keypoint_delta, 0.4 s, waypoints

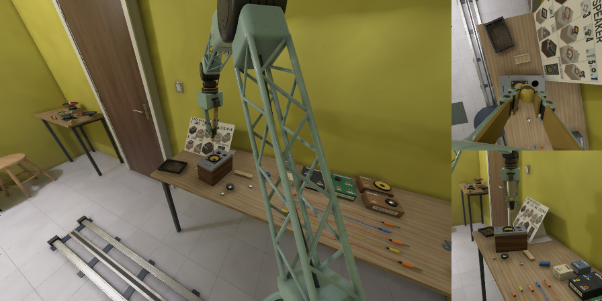R -84 410 860, 0 100 0, 71 0 70, 30. Base. Head -24 32. Camera 722, 0 54 84, 100 0 0

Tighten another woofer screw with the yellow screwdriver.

R502503501493500530505500469 B500500500
